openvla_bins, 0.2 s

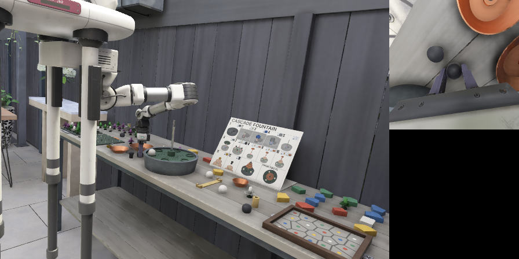R -302 134 1519, -11 98 18, -24 -20 95, 35. Base. Camera 446, 11 -98 -17

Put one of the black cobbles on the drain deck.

128 128 128 128 128 128 2 128 128 128
